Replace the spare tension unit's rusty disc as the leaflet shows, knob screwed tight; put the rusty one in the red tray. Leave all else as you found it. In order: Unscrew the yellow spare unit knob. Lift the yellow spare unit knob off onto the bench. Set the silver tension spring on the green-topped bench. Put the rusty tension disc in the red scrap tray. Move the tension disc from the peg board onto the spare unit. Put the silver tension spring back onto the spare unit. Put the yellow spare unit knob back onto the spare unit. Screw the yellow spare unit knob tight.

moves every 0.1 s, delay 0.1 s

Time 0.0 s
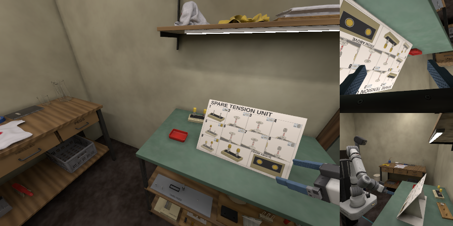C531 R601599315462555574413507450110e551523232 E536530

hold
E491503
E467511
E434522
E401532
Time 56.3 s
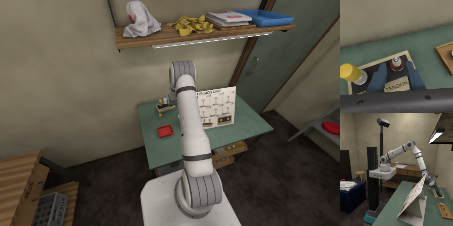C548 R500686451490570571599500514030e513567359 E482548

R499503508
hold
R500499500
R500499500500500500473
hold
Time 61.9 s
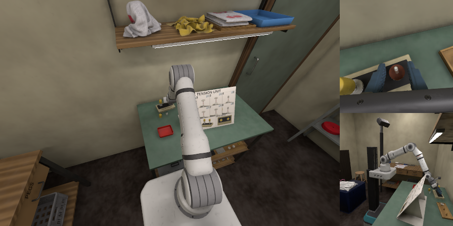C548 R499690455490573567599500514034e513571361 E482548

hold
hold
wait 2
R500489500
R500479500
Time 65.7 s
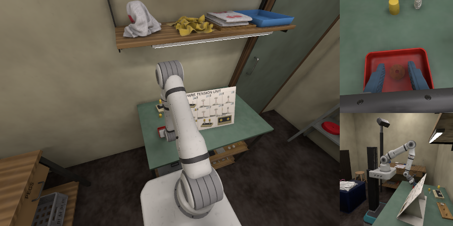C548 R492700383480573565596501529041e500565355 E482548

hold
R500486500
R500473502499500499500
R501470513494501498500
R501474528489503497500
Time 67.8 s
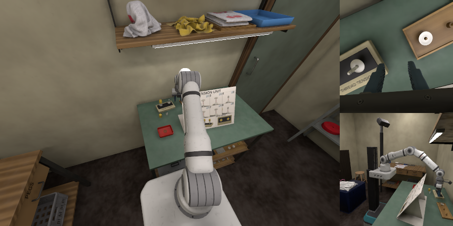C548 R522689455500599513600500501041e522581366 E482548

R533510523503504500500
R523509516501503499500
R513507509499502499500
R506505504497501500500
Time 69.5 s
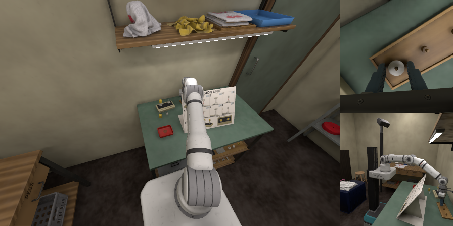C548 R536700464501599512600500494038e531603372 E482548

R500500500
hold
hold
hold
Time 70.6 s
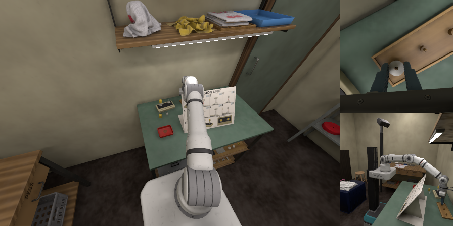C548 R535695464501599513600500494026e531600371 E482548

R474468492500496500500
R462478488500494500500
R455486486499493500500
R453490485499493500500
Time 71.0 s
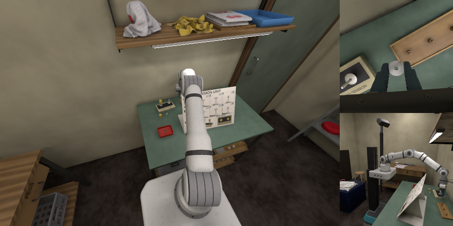C548 R525682461500599513600500500026e525586368 E482548

R454493485500493500500
R458496486500493500500
R468501489500495500500
R479506493500497501500
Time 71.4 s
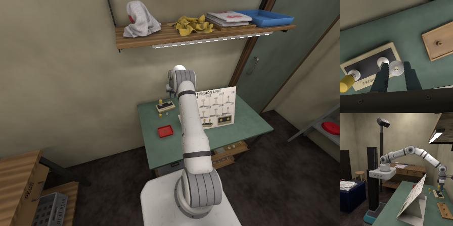C548 R505679455499599512599500511026e515579365 E482548

R490508496500498501500
R497506499
R499503500
hold
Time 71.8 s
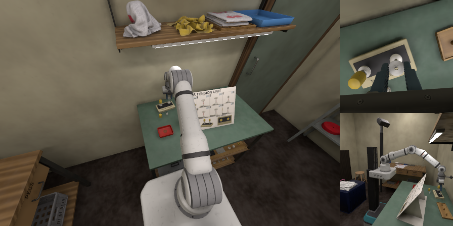C548 R500682453498599512599500514026e512579365 E482548

hold
hold
R500501500
R500503500
R500505500
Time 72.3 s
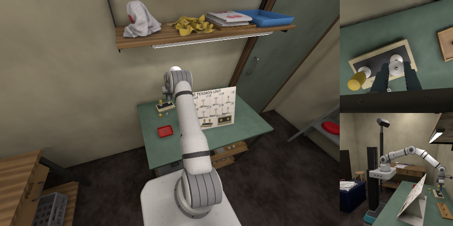C548 R499682453498599512599500514026e512579365 E482548

R500504500
R500503500
hold
R500502499
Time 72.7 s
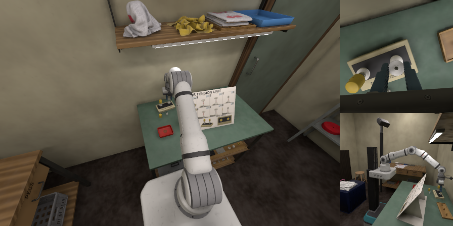C548 R499684453498599513599500514026e512580365 E482548

R500502499
R500502500
hold
hold
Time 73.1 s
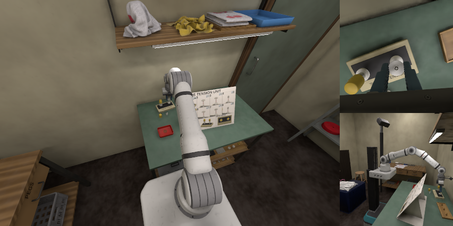C548 R499685453498599512599500514026e512581365 E482548

hold
R500500499
R500502500
R500503500
R500504500
R500504500
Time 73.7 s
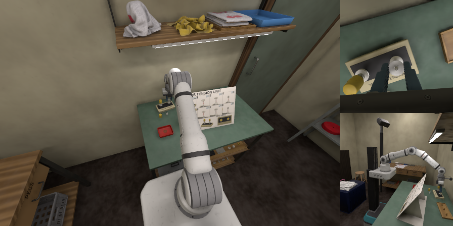C548 R499686453498599512599500514026e512581366 E482548

R500504500
R500504500
R500505500
R500505500
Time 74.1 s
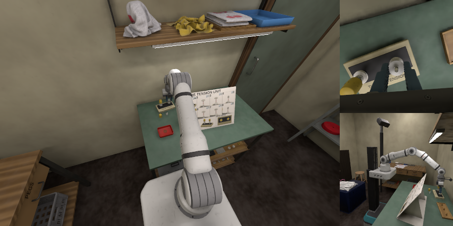C548 R499688453498599512599500514026e512582366 E482548

R500505499
R500505499
R500505500
R500505500
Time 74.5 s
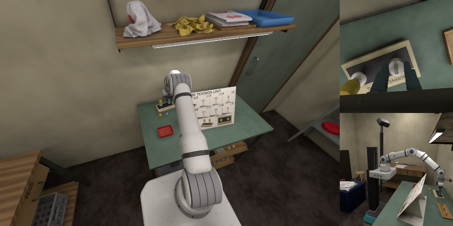C548 R499690453498599513599500514026e512584367 E482548

R500505500
R500503500500500500515
R500501500
hold
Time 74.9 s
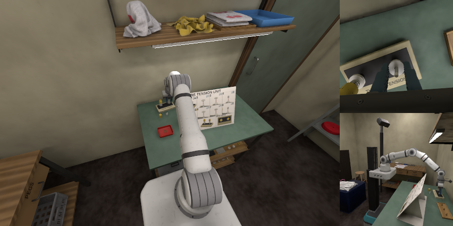C548 R499692453498599512599500514026e512585367 E482548

hold
hold
hold
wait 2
R500485500
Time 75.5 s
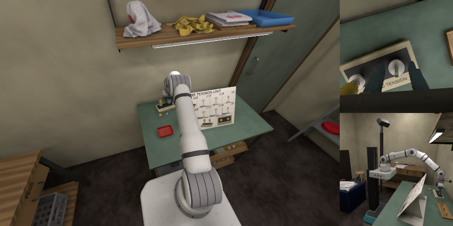C548 R499692453498599512599500514041e512585367 E482548

R500472498
R496470490505500501500
R492479481510500502500
R489493472514500503500
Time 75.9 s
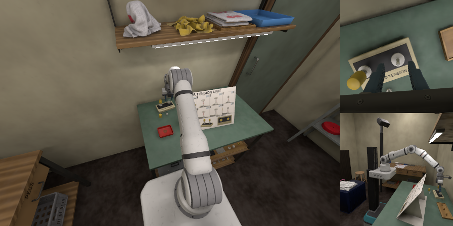C548 R498683450497598517599501514041e512577364 E482548

R489506466517500504497
R492515464518499504500
R496518464518498503496
R501520465518498503500
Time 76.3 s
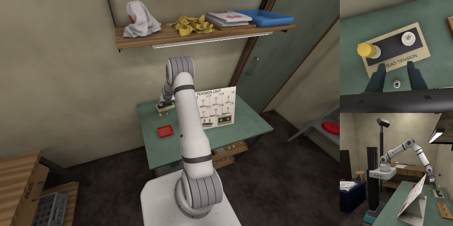C548 R494686436492591541599502515036e510561355 E482548

R504520467518498503500
R504518472517498502500
R503515479515498502500
R502509488512499502500
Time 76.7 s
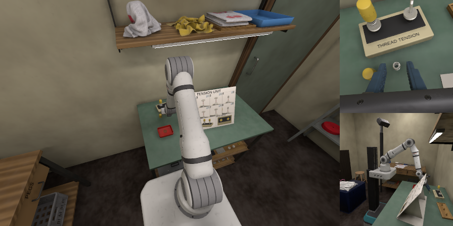C548 R495693424488579561598501518036e509560354 E482548

R501505494509499501500
R500501498505500501500
hold
hold
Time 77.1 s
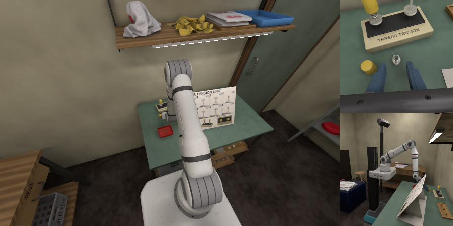C548 R496695420486569571598500519036e509564357 E482548

hold
R499506508500500500495
R497511515500500500491
R496513518
R497511515
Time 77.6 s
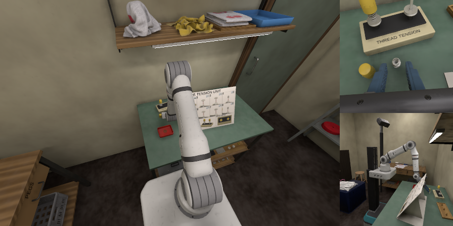C548 R495698424486569571598501519028e508567358 E482548

R498506509
R500502503
hold
R500499500500500500473
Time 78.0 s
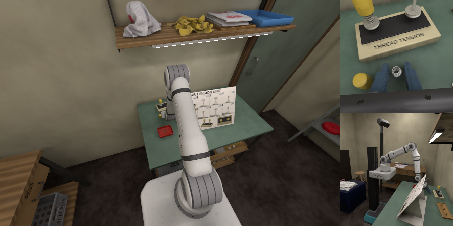C548 R495701428486570570598501519027e508571360 E482548

R500500500
R500500500
hold
hold
hold
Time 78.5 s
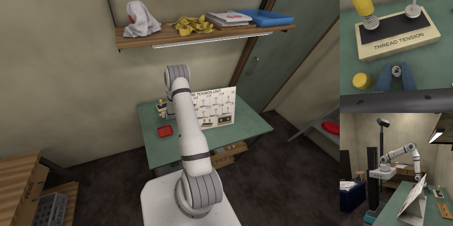C548 R495701428486570570598501519016e508571360 E482548

hold
hold
R500487500
R500474501
R501462505
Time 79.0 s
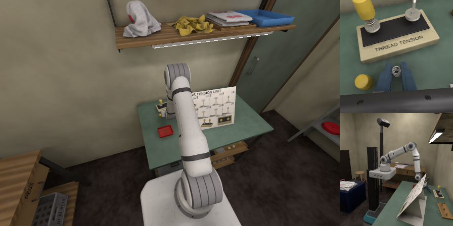C548 R495697428486569571598501519015e508569359 E482548

R503458512
R505463526500501500500
R506472538500503500500
R507480545500503500500
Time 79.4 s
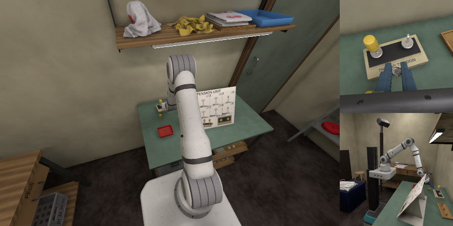C548 R496682436487570571598501518015e511558353 E482548

R507486544501502499500
R506495534501502499500
R504502523
R502505512
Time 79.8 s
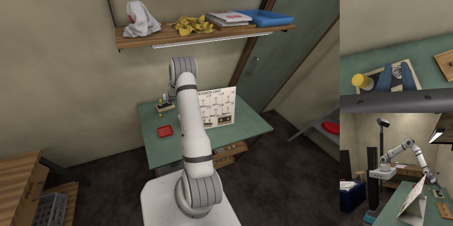C548 R499677453490569571599500514015e513561355 E482548

R501505504
R500503500
hold
hold
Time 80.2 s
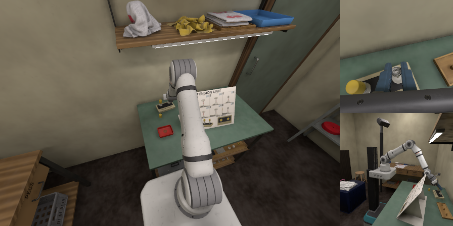C548 R499679455490569572599500514015e513564357 E482548

hold
R500501500
R500503501
R501505501
R501505501
R500504500
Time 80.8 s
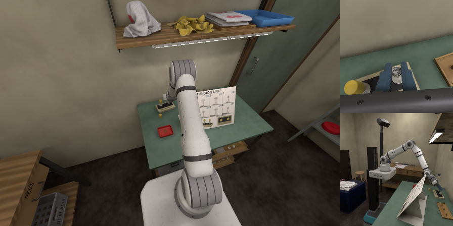C548 R499681455490569571599500514015e513565358 E482548

R500504499
R500505499
R500505500
R500505500
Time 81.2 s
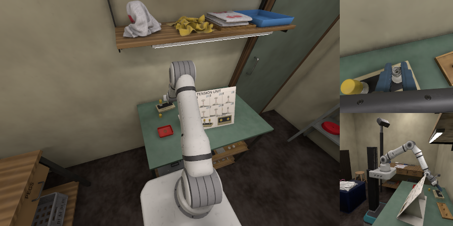C548 R499683455490569572599500514015e513566359 E482548

R500505500
R500505500
R500505500
R500505500
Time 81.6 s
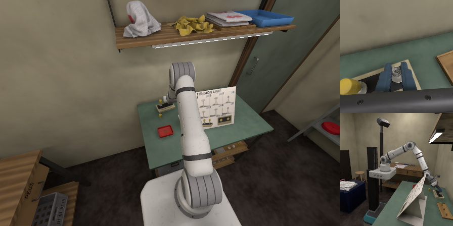C548 R499685455490569572599500514015e513568360 E482548

R500506500
R500506500
R500505500
R500503500500500501515
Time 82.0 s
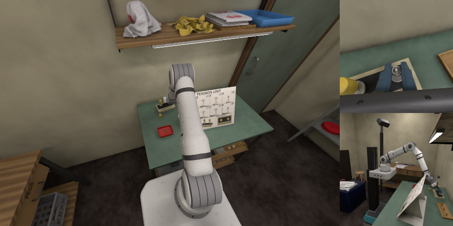C548 R499688455490569571599500514015e513570361 E482548

hold
R500500500500500500500
hold
hold
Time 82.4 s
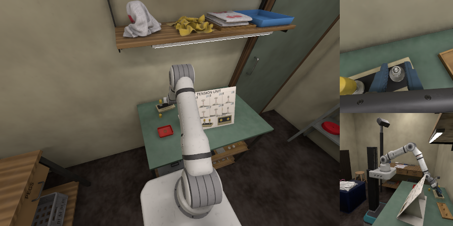C548 R499689455489569571599500514030e513571361 E482548

hold
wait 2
R501488493
R502477486500500499500
R500476483498496496500
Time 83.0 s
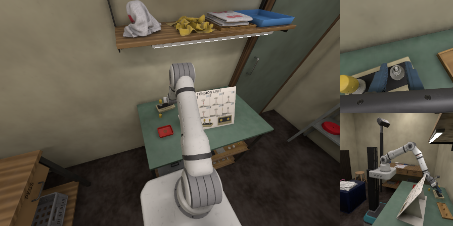C548 R500685453490569571599500514030e513569360 E482548

R497485483496492493500
R494495486494489490500
R493500487494487489503
R493503488494487488500
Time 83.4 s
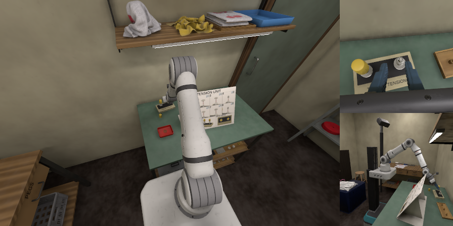C548 R498680447489575566596490527030e513560355 E482548

R493505488493487488500
R492505489493486489500
R492504489494485490500
R493504489494485490500
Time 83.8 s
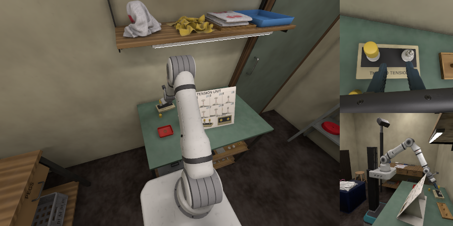C548 R495682442490582556585478548033e511559354 E482548

R493504488493485490500
R493504488493485491503
R493504489494485492500
R492504489494484492500
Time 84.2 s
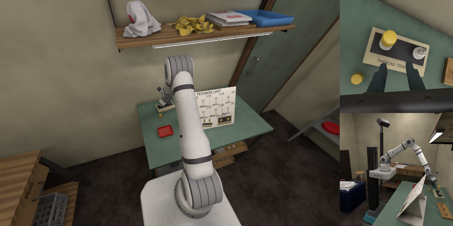C548 R492684437490589545569473567036e509559353 E482548

R492504488493484492500
R493504488493484492500
R493504489494484493500
R493503489494484493500
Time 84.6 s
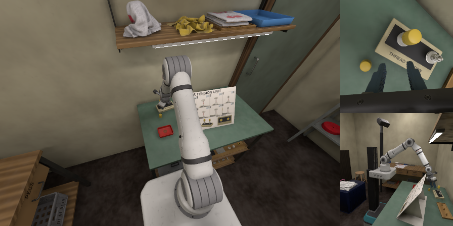C548 R488686432492594534547473584036e507559353 E482548

R493503489493484493503
R493504489493484494500
R494505489493483494504
R494504489493483495500
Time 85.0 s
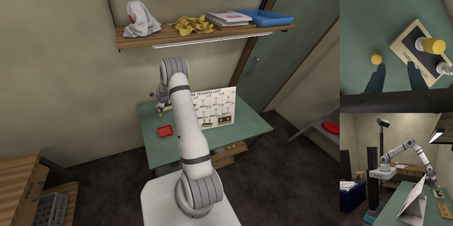C548 R485687427494597523522479595040e505560353 E482548

R494505489493483495500
R494506490493483496500
R495506491493483496500
R496507492493484496500
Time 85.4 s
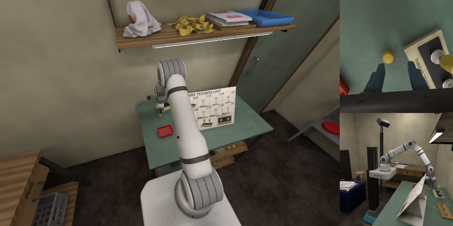C548 R483690423496599511496488599040e503563354 E482548

R496508493493484497500
R498508495494487498500
R500507497495491498500
R500504498497495499500
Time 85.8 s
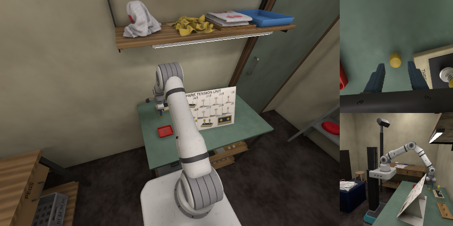C548 R481693420499600501474499597040e501567356 E482548

hold
hold
hold
R500509500500500500497
R500519500500500500495
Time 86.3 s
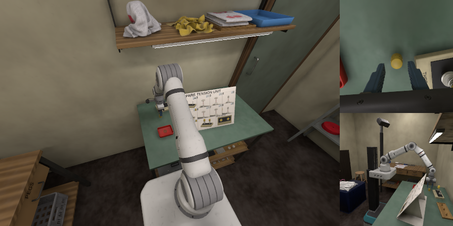C548 R481694420500600500472500596040e500569357 E482548

R500522500
R499519501501500500500
R500511500
hold
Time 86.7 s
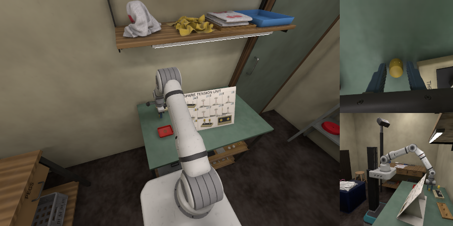C548 R481702420500600500472500596035e499574360 E482548

hold
R500500500500500500465
hold
hold
